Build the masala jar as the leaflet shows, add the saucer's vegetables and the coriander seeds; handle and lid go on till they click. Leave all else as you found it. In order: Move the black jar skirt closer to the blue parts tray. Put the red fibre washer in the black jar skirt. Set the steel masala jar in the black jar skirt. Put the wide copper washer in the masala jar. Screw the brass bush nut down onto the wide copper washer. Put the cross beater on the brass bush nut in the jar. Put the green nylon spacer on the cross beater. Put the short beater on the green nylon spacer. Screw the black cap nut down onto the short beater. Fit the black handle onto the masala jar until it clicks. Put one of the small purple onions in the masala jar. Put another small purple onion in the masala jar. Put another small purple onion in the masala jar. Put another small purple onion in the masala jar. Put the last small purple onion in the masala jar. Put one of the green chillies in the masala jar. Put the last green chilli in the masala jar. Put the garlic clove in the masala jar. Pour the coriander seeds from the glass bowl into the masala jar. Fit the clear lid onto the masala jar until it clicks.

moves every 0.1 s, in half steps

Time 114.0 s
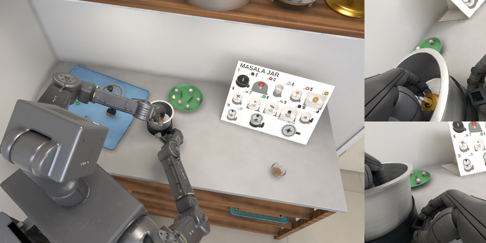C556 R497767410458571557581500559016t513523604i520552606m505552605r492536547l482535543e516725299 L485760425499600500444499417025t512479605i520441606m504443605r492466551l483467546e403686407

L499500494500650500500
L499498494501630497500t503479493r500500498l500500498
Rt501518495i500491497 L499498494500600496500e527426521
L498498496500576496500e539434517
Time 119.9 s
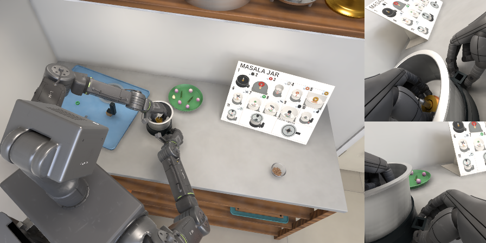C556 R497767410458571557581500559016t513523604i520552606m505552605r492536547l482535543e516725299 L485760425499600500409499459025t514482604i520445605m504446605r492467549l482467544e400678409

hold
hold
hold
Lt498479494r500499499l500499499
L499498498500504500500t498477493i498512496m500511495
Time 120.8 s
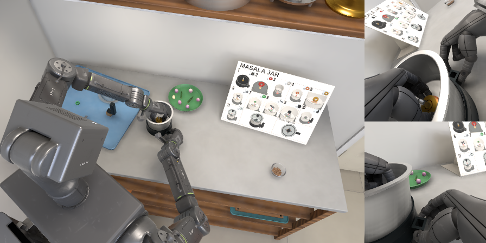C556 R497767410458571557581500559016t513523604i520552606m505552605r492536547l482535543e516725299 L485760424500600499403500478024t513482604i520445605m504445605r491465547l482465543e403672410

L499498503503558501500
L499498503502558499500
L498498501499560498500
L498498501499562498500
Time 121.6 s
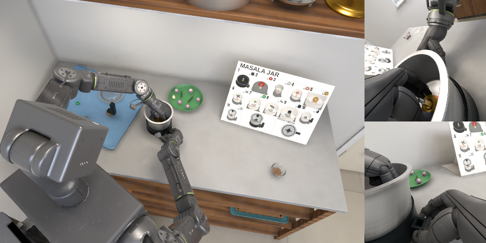C556 R497767410458571557581500559016t513523604i520552606m505552605r492536547l482535543e516725299 L485760425500600500409500541024t514482604i520445605m505445605r491464547l482465543e406681409

L499498498500560500500t497476493r500499500
L499498498500558500500e556512496
L499498498500542500500
hold
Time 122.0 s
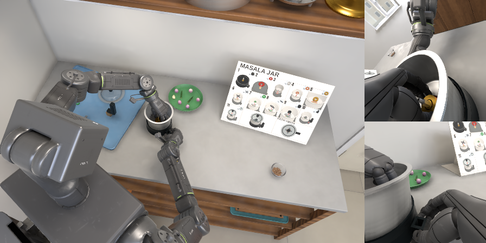C556 R497767410458571557581500559016t513523604i521552606m506552605r492536547l482535543e516725299 L485760425501600500425501566024t513482604i520445605m505445605r491464547l482465543e413684408

hold
hold
hold
hold
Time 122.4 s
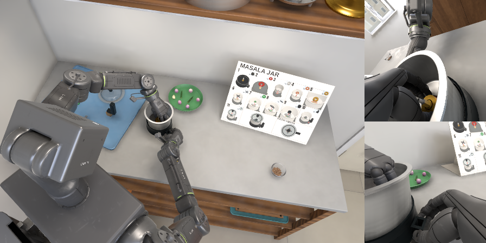C556 R497767410458571557581500559016t513523604i521552606m506552605r492536547l482535543e516725299 L485760425501600500428501569024t512482604i520445605m505445605r491464547l482465543e414684408

L501498497
hold
L499498498500500500500
L499498498
L499498498500498500500t499485496i499508497m500508497
L499498498500496500500t500497500i500501500m500502500
L497498499501480502500t500501500i500499500m500499500
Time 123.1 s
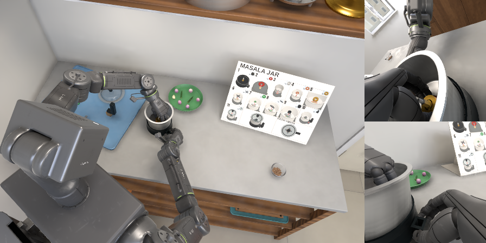C556 R497767410458571557581500559016t513523604i521552606m506552605r492536547l482535543e516725299 L486760425501600500427501569025t512482604i520444605m505444606r491464547l482465543e414684408

L497498497501444502500t500502500i500499500m500499500
L494498496501412502500t500502500i500498500m500499500e433472509
L494498496500392500500t500503500i500498500m500498500
L496498495499392498500i499497500m500498499
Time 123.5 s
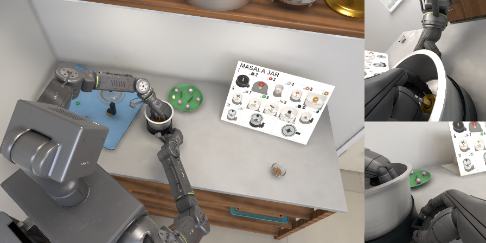C556 R497767410458571557581500559016t513523604i521552606m506552605r492536547l482535543e516725299 L485760425499600501407499538032t512485605i520441606m505440606r491464547l482465543e405680409

L499496494498420496500
hold
hold
hold
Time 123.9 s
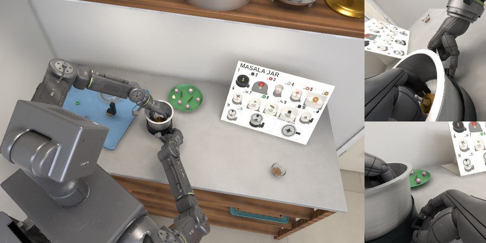C556 R497767410458571557581500559016t513523604i521552606m506552605r492536547l482535543e517725299 L485760425500600500400500504035t512486605i519438606m505439605r491464547l482465543e403674410

hold
hold
Lt500496500i501504500m501500500r500503508l500502507
Lt500493500i501506500
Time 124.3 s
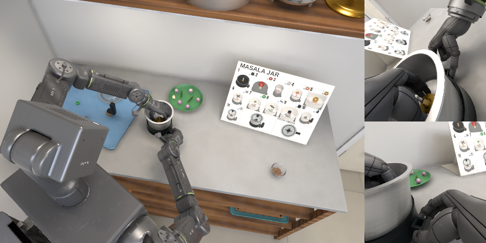C556 R497767410458571557581500559016t513523604i521552606m506552605r492536547l482535543e517725299 L485760425500600500400500503033t512485605i520440606m505439605r491466551l482467546e403674410

Lr500502507
Lt500494500i500501500
Lt500495500
Lt501491498i499508498m500505499
Lt502483495i498514496m499509497r500500498l501500498
L500498496t502483495m499510497
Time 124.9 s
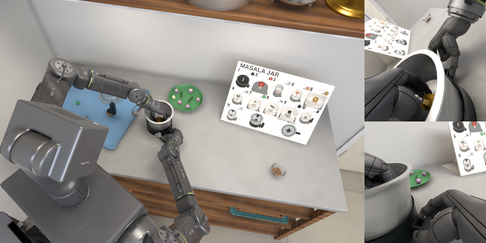C556 R497767410458571557581500559016t513523604i521552606m506552605r492536547l482535543e517725299 L485760425500600500400500504026t512479605i520441606m505440605r491467555l482467550e403674410

L500498496500502500500r500500497
L498498496500514500500m500507498l501500498
L498498496501526502500r500500498
L498498496502536499500r500500498l501500498
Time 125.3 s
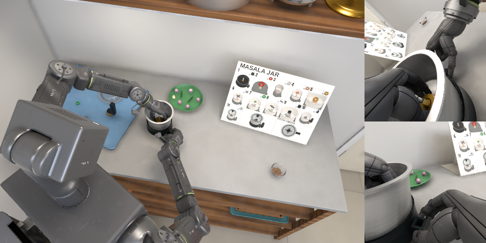C556 R497767410458571557581500559016t513523604i521552606m506552605r492536547l482535543e517725299 L485760425500600500400500509025t513478605i520442606m505440605r492467552l483467547e402676410

L498498496502542499500t501481493i499513496m500508497r500500498l500500498
L498498496500544500500t501479493i498515496m500510497r500500498
L500496496500546500500t501477491i498516495m500511496r500500498l500500498
L500496496500546500500t500484495i498512497m501507498r500499498l500499498e527516496
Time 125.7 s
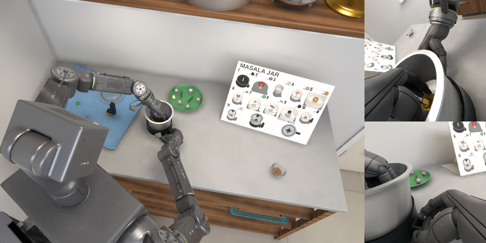C556 R497767410458571557581500559016t513523604i521552606m506552605r492536547l482535543e517725299 L485760425500600500406500535024t513478604i520442606m504440605r492467550l482467545e404680409

L500496496499544498500
L500496496500544500500t500483495i499513497m501508498
L498498496500544500500t500480493i499514496m500509497r500499499l500499499
L499496498500544500500t499478492i498515495m500510496
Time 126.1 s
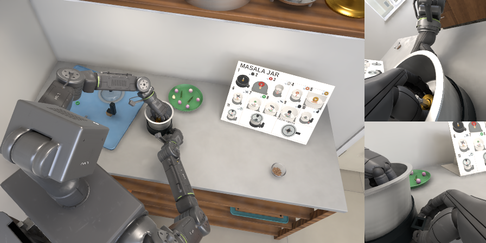C556 R497767410458571557581500559016t513523604i521551606m506552605r492536547l482535543e517725299 L485760425500600500417500556024t514478604i521443606m505440605r492466548l482466543e408682408

L499498498500542500500t499476492i498514496m500511496
L501496497500532500500r500499499l500499500
hold
Rt501518494
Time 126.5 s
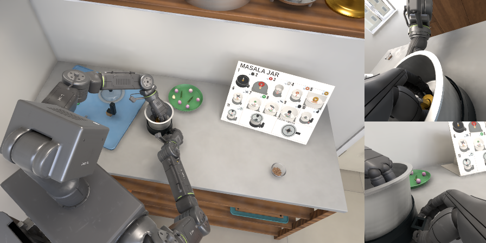C556 R497767410458571557581500559016t513523604i521551606m505552605r492536547l482535543e517725299 L485760425500600499427501569024t514478604i521443606m505441605r492465547l482465543e413684408

hold
hold
Lt497477492r500499500
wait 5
Lt498488496i499507498m500505498
Lt500499500i500501500m500501500
Lt500501500i500499500m500499500
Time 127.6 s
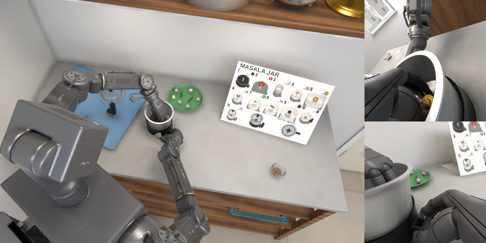C556 R497767410458571557581500559016t513523604i521551606m505552605r492536547l482535543e517725299 L485760425500600499428501569026t514480604i521443606m505440605r492464547l482465543e413684408

Lt500501500i500498500m500498500
Lt500501500i500498500m500498500
Lt500502500i500497500m500497500
Lt499508500i499493500m500493500r500502502l500501502
Lt499506500m500495500r500501503
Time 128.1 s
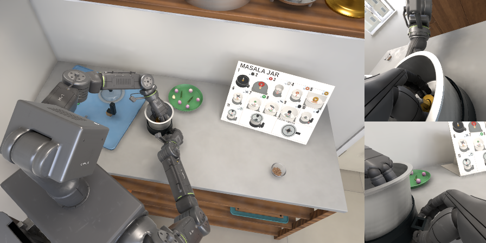C556 R497767410458571557581500559016t513523604i521551606m505552605r492536547l482535543e517725299 L485760425500600499428501569036t514484605i521437606m505434605r492465548l482465544e413684408

Lt498505500m501498500r500502506l501502505
Lt499501500l500501502
L500486496r500500503l501502503
L500464496r500500502l500501502
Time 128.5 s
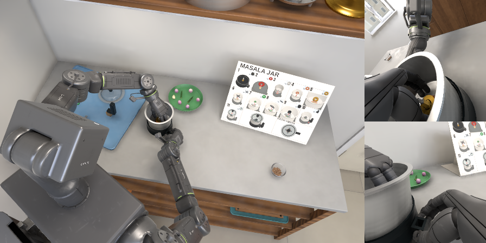C556 R497767410458571557581500559016t513523604i521551606m505552605r492536547l482535543e517725299 L485759424500600499428501569041t513487605i520434606m506434605r492466553l482467547e413684408

L497436497502498499500l500500503e480460514
L495410498502494499500r500500502l500500501
L491406500500478500500r500500501l500500501
L487420500500454500500
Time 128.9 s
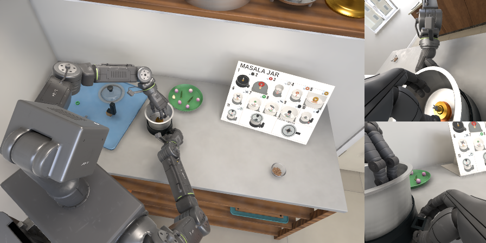C556 R497767410458571557581500559016t513523604i521551606m505552605r492536547l482535543e517725299 L484746425501600501424500565040t513487605i520434606m506434605r492466555l482468549e408677410

L481438502498434501500
L477452502500422500500
L477456502499418498500e429454495
L477458502499416498500e438450493
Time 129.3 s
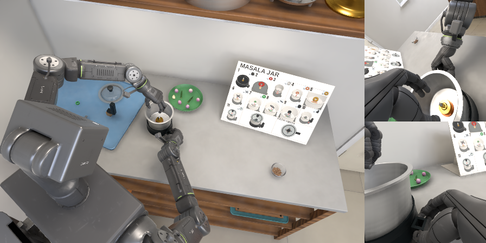C556 R497767410458571557581500559016t513523604i521551606m505552605r492536547l482535543e517725299 L480739426500600501404499528040t513487605i520434606m506434605r492466555l482468550e395670410

L478468501499424498500e450456492
L482490499497436499500e469472494
L488506499499456498500e483484497
L495510498499474498500e493494499
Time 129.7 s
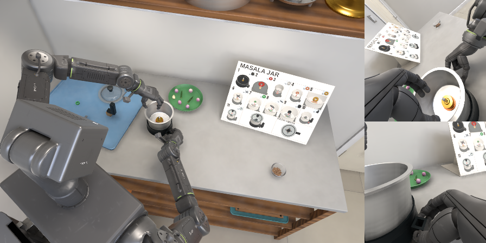C556 R497767410458571557581500559016t513523604i521551606m505552605r492536547l482535543e516725299 L478737426500600500400500495040t513487605i520434606m506434605r492466555l482468550e389664409

Le500498500
hold
hold
hold
hold
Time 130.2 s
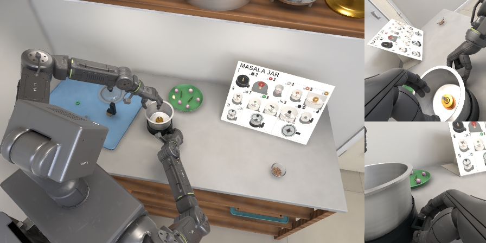C556 R497767410458571557581500559016t513523604i521551606m505552605r492536547l482535543e517725299 L478738427500600500400500492040t513487605i520434606m506434605r492466555l482468550e388663409

L500498496e497510499
Le489532494
Le487552491
Le483564486
